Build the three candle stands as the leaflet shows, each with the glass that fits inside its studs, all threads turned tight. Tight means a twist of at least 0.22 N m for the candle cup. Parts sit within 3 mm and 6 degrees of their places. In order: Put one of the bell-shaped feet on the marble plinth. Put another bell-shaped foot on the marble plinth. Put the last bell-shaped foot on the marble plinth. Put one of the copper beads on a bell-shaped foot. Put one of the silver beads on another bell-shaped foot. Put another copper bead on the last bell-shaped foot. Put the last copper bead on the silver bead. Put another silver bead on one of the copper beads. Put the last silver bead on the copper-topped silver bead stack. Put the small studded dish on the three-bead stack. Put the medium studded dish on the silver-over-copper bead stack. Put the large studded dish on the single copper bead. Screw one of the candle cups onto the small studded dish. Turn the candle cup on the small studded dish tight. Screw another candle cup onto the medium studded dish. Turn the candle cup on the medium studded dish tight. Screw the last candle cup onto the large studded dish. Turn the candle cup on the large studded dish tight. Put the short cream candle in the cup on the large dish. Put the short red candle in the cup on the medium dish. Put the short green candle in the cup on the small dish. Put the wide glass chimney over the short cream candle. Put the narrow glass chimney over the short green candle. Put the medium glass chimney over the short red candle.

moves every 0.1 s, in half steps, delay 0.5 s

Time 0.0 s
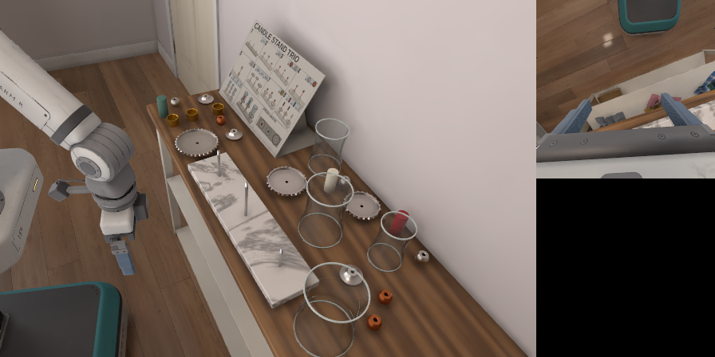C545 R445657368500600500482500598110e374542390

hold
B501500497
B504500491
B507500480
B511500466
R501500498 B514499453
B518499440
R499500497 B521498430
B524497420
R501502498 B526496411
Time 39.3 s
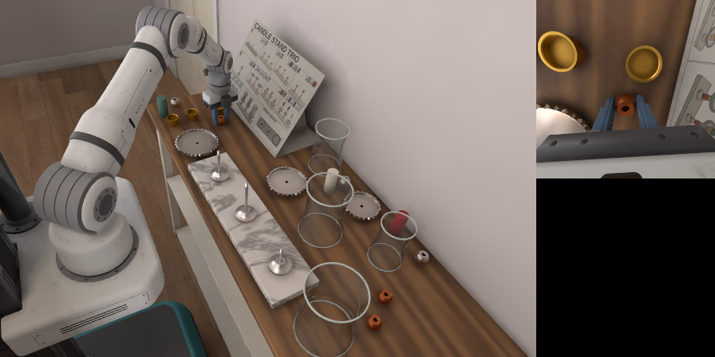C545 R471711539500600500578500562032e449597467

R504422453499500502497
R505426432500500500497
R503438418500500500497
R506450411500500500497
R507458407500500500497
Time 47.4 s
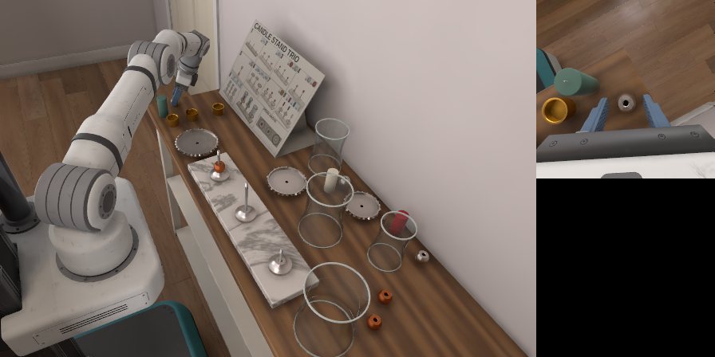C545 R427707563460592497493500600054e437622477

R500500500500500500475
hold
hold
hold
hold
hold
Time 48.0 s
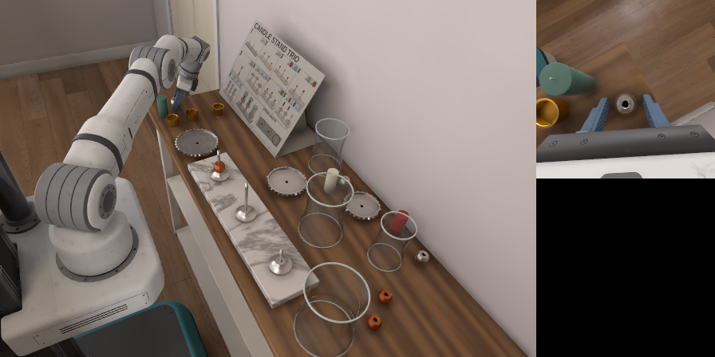C545 R427711563460592497493500600054e437625478

R500494500
R504474495500500500496
R509450486
R528436463
R544438441
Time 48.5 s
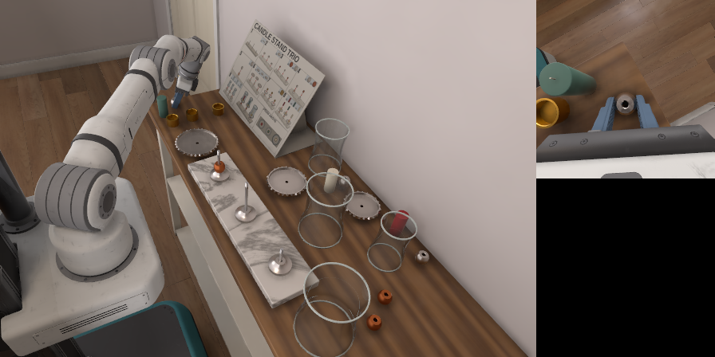C545 R427711563460592497493500600032e437625478

R556448424
R560458419
R562466418
R563470416
R563474416
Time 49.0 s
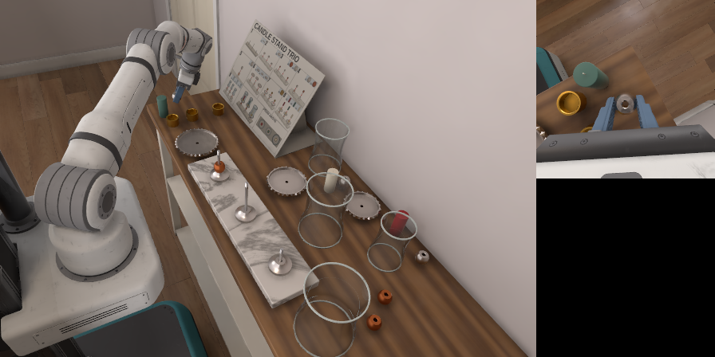C545 R431700558460592498494500600032e439613475

R563474416
R562476414
R562474414
R560474413
R558474412
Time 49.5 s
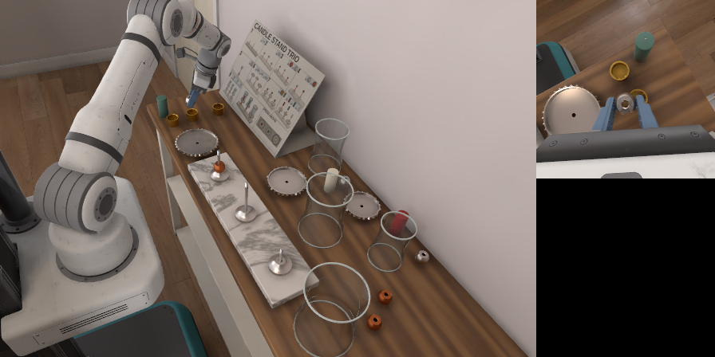C545 R447690536460591498494500600032e447588463

R555476409
R551474408
R547474406
R546474406
R542476404
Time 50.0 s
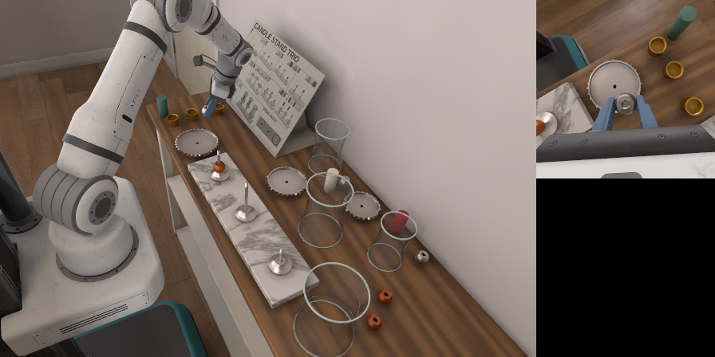C545 R464684513460591498494500600032e455573450

R538476403
R537474401
R535474400
R535474400
R534474402
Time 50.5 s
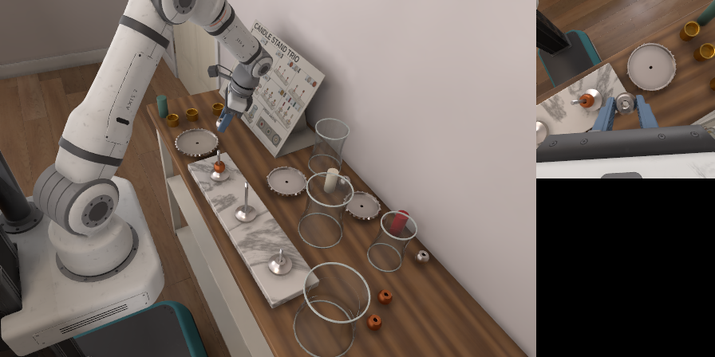C545 R477677488460591498494500600032e460562434

R532476401
R533478399
R533482399
R532488403
R527500423
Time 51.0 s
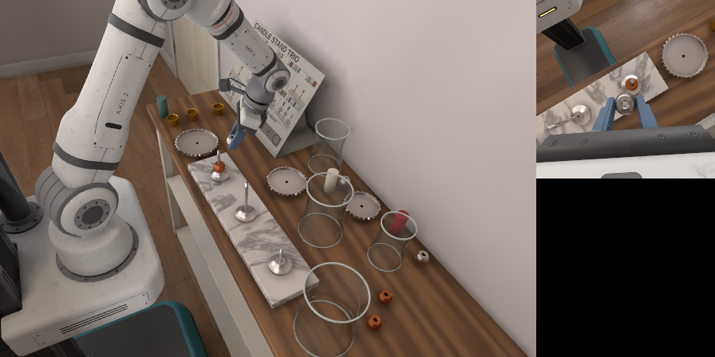C545 R487670461460591498494499600032e461553418

R519510445
R511510474
R505504493
hold
hold
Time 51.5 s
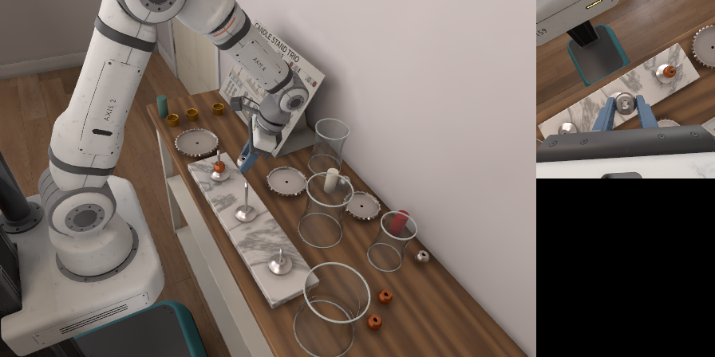C545 R495666435460591498494499600032e461547403

R500514500
R500526500
R500526500
R500522500
R500530500
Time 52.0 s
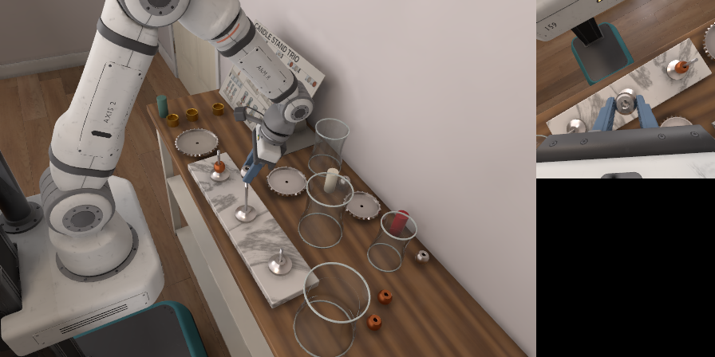C545 R497667430460591497493500600032e463547401

R500544500
R500562500
R500576500501500498500
R502580501
R500574500
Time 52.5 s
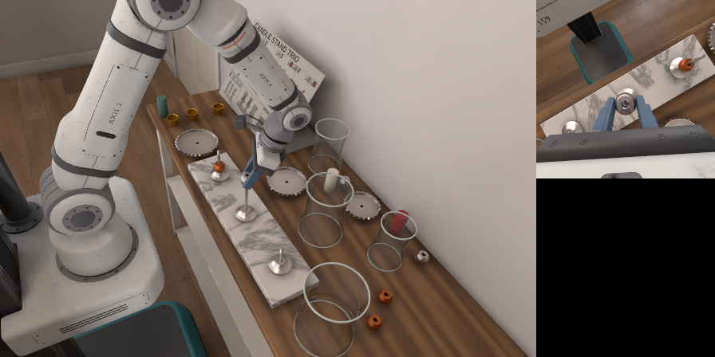C545 R497673430460591497493500600032e466549402

R500554500
R500534500
R500516500
hold
hold
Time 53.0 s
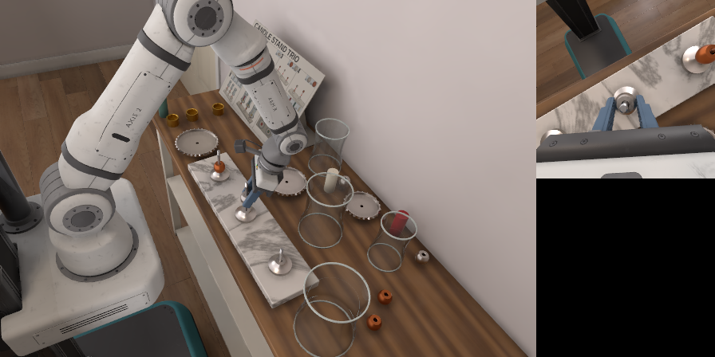C545 R497692430460592497493500600032e476557408

R500502500500500500522
hold
hold
hold
hold
hold
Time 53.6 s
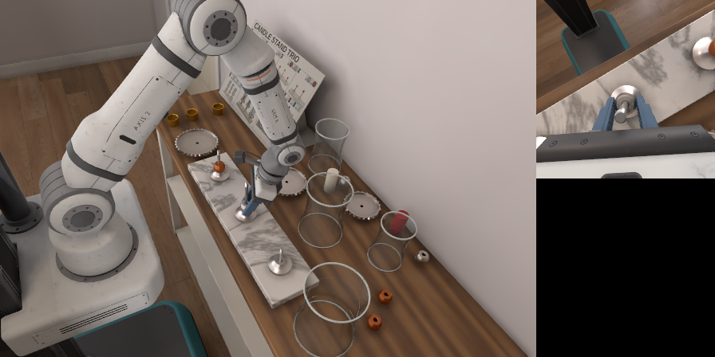C545 R497698430460592498493500600032e482562411

R500484500
R500460500
R498432499
R498410499
R506400494
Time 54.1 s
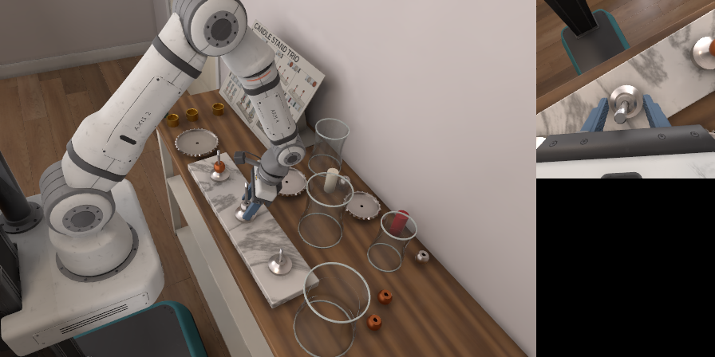C545 R497699430460592498493500600054e482563411

R520402486501502498500
R541416472499502496500
R563438458500502494500
R580460447501504492500
R586476443501504492500
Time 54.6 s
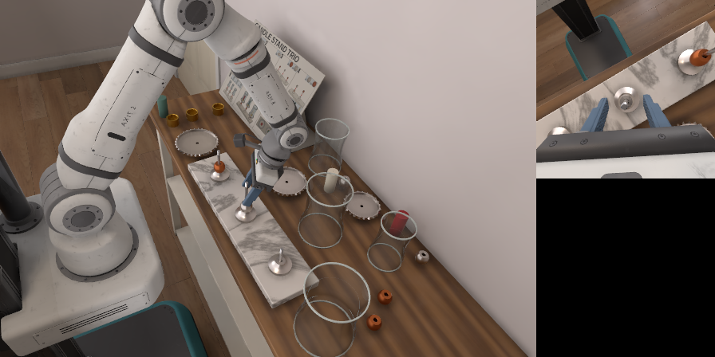C545 R497683430460592498493500600054e473555406

R587486439499504491500
R589494440500504489500
R591498441500504489500
R591500441498504487500
R591500441498504487500
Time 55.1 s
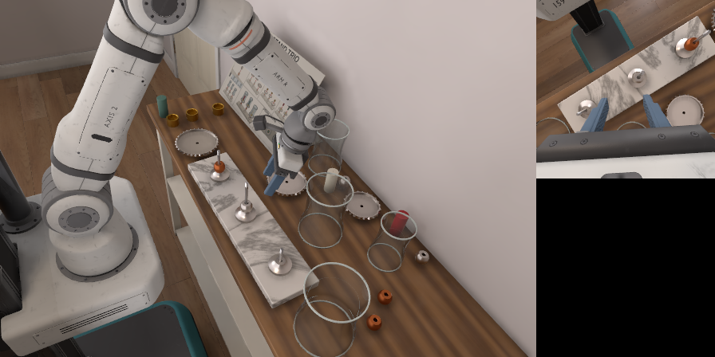C545 R512665420466594500496499600054e466548397

R591498441500504487500
R591500439500504487500
R591500439498504487500
R589504440498504487500
R588510442498504487500
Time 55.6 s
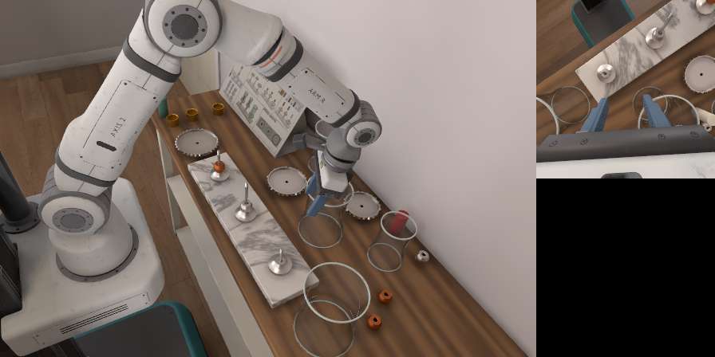C545 R537664404475597501500500600054e475552390

R587524444498504487500
R582540446500504489500
R571560453500504489500
R557580463498504489500
R540594476498504489500
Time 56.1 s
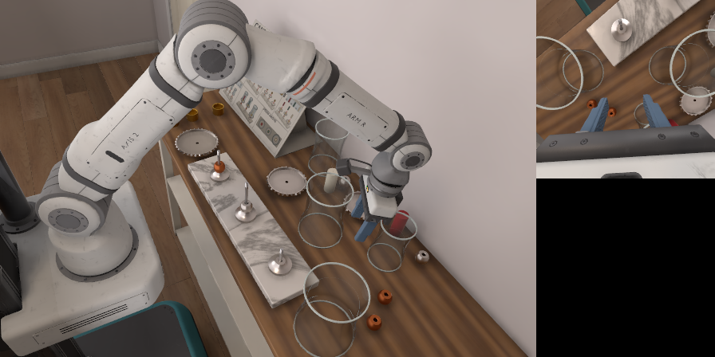C545 R561664388486599501504499600054e486560383

R524600485499502491500
R513592494500502494500
R504574499500502494500
R499546502
R497520501
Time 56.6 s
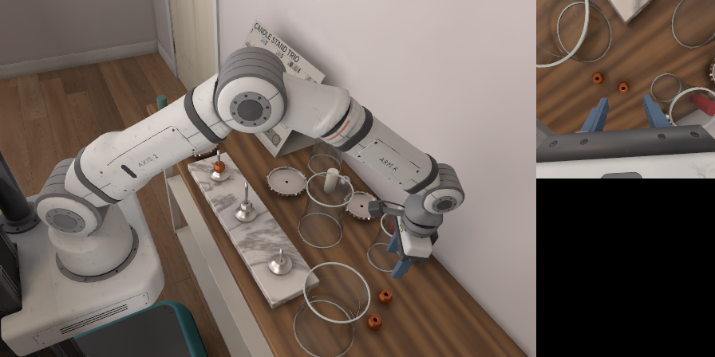C545 R580679376495600501508500600054e500574377

hold
hold
R500498500
R500512500
R500538500
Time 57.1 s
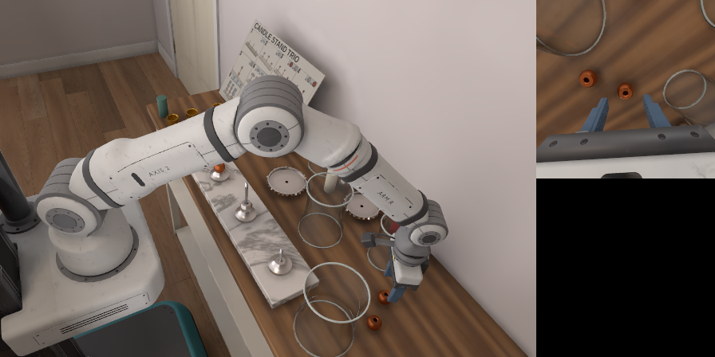C545 R582698374500600501509499600054e507584376

R500556500
R500558500
R500542500
R500520500
hold
hold
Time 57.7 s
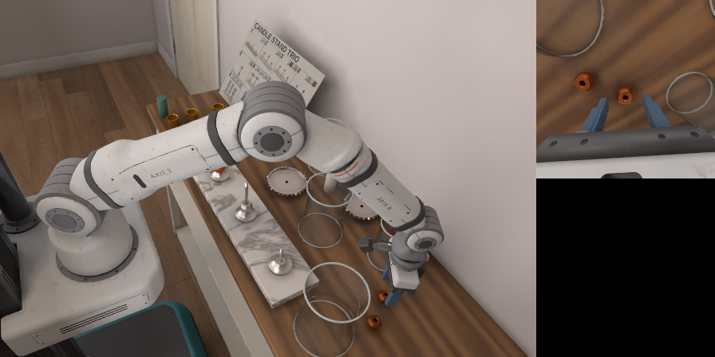C545 R582703374500600501509499600054e508586376

R498500499500500500475
hold
R500498500
hold
hold
hold
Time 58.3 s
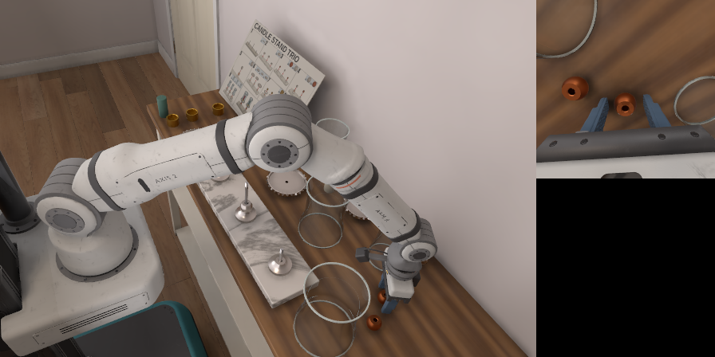C545 R582711374500600501509499600054e511592376

R500496500
R500474500500500500496
R497446501
R492420506
R486406510
R474402519
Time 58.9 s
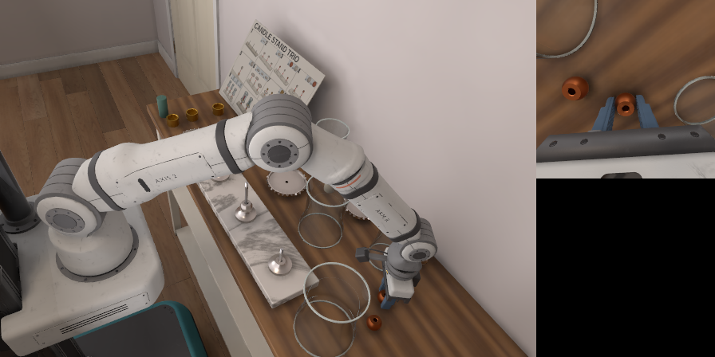C545 R582711374500600501509499600033e511592376

R460412530
R441434543
R427456553
R418476554
R411488549
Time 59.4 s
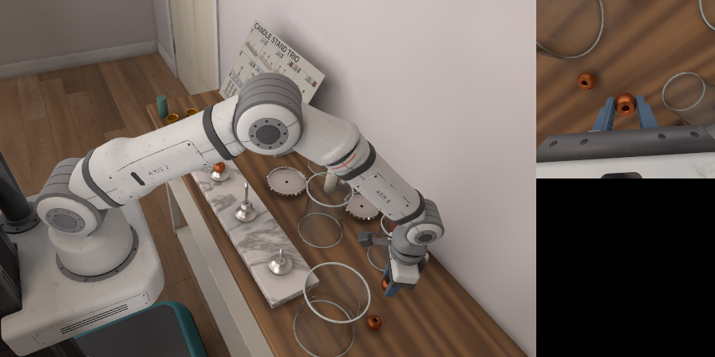C545 R581695376500600501509499600032e505581377

R404492539
R399492528
R398492513
R397492502
R396496494
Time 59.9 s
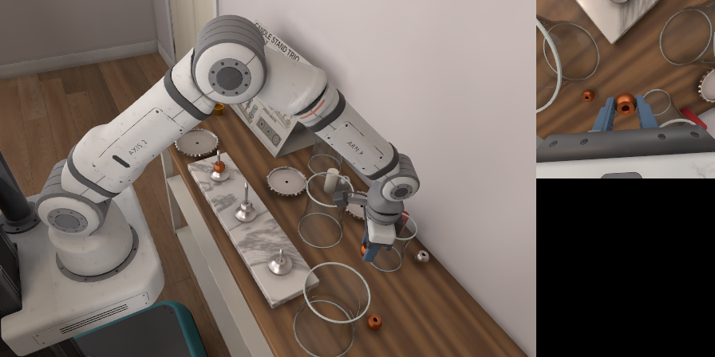C545 R564679387500600500509500600032e490564383

R401504491
R424516493
R453524496
R477516498
hold
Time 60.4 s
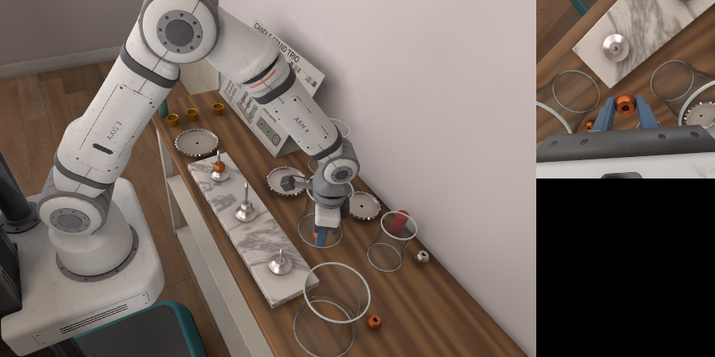C545 R538678393500600500509499600032e474551385

hold
hold
R503516499
R503530499
R502530501
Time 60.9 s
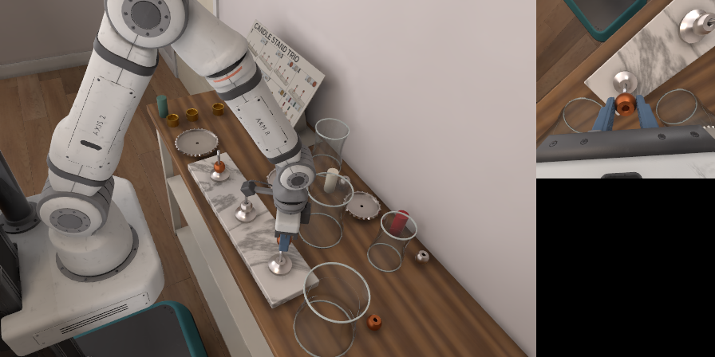C545 R520681391500600501509499600032e466547384

R500526500
R498540499
R500558500
R502556501
R502540501
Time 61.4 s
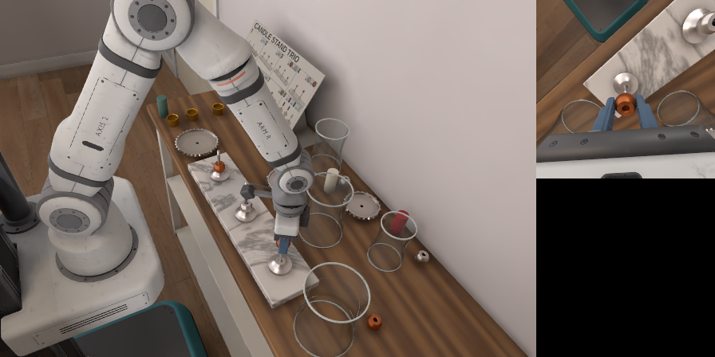C545 R521684391500600501509500600032e469548385

R500520500
hold
hold
R500502500500500500522
hold
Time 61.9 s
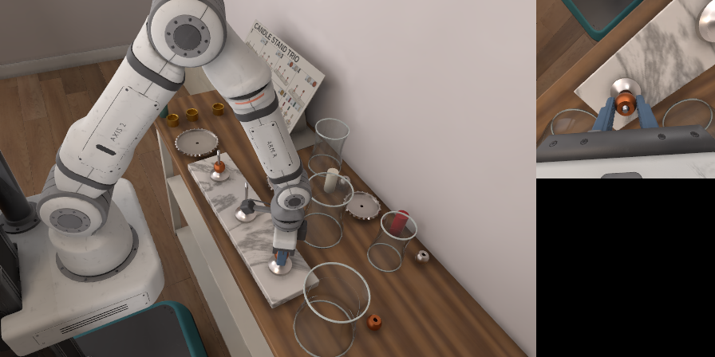C545 R520696391499600500509500600032e479554386

hold
hold
hold
hold
R500484500
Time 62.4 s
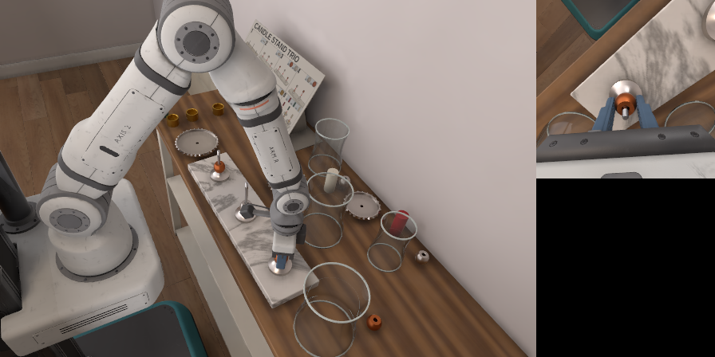C545 R520699391500600501509500600035e481556386

R500458500
R503430499499500504500
R505408498499500508500
R516398497500500511500
R530398493502500513500
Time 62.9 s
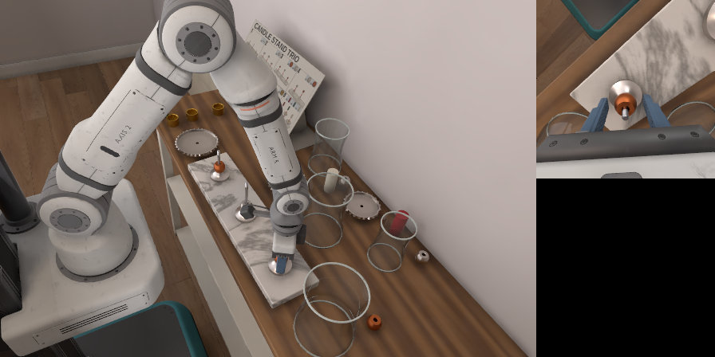C545 R520699391500600500509500600054e481556386

R552414491501500515500
R577438487503500516500
R591462481502500518500
R598482473502500520500
R597494464502500520500
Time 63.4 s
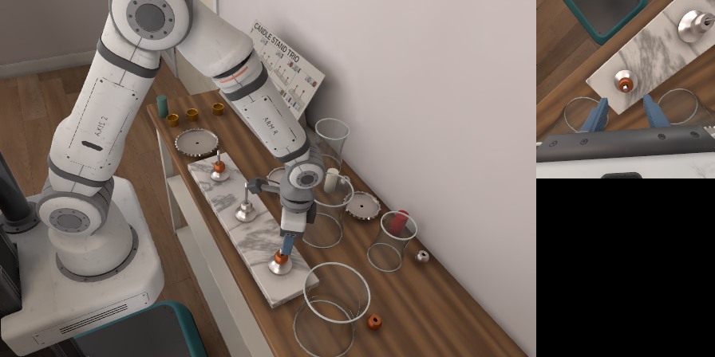C545 R523677391494600500509500600054e468547384

R593496452502500518500
R585496439502500518500
R576496427502500518500
R567510422500500517500
R559532423500500517500
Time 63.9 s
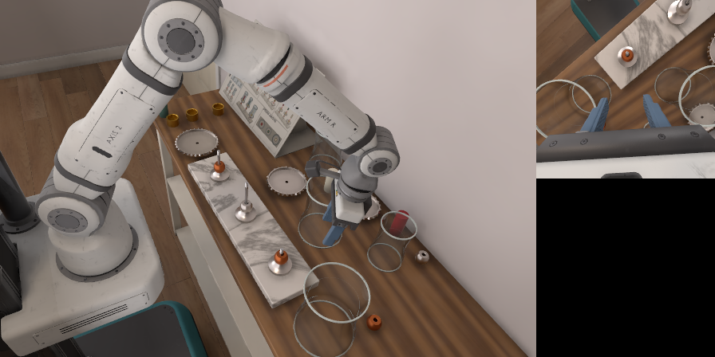C545 R545664386478598502509500600054e477553382

R546558434500500517500
R532584452501500515500
R519600471502500513500
R508606484502500513500
R503596492500500511500
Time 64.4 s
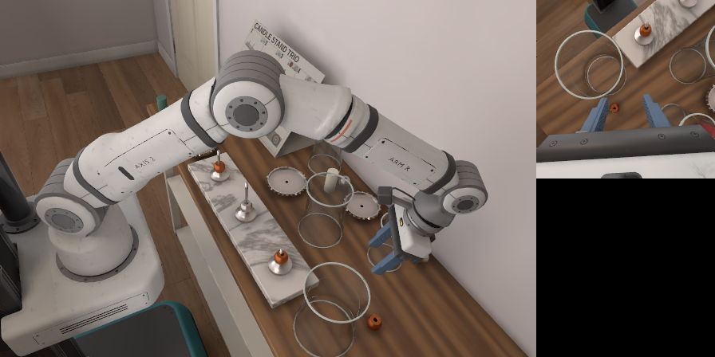C545 R566664368462593504509500600054e499573374

R499576497500500506500
R498548499499500502500
R500520500
R500504500
hold
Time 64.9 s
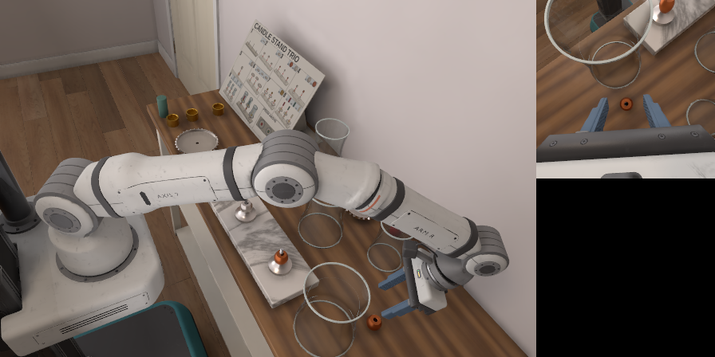C545 R572688359449586505509499600054e514601367

hold
R500518500
R497536501
R497546501
R500546500
R500544500
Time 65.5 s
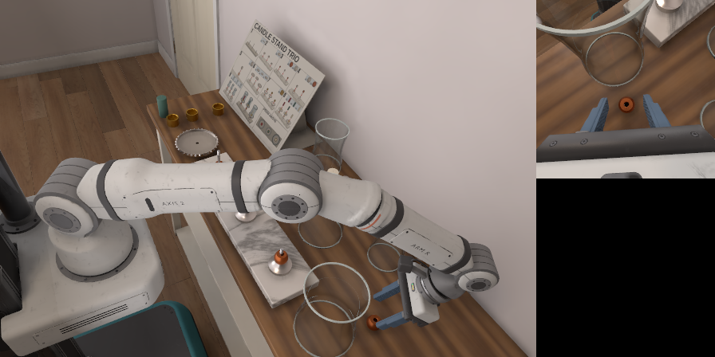C545 R572697358448585505509500600054e517610366

R500536500
R500518500
hold
R500500500
hold
